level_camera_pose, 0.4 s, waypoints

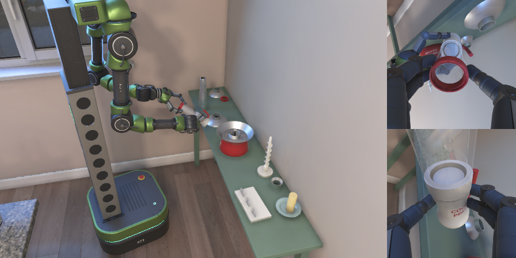R 27 996 1486, 42 23 87, 55 -84 -4, 39, tips 0 -29 145, 12 28 146, -12 27 146. L -80 923 1512, 81 57 -16, 42 -37 83, 40, tips 0 28 145, 12 -29 146, -12 -30 147. Base. Camera 1806, -1 58 81, 100 1 0
R507749621542523587555416496039t500500500i500500500m500500500 L480731628581557484542463583040t500500500i500500500m500500500 B500500500

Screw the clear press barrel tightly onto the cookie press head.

R507749621543523588554416496024t500532488i500473490m500474491 L480730628581556485558420514025t500474491i500523493m500524493
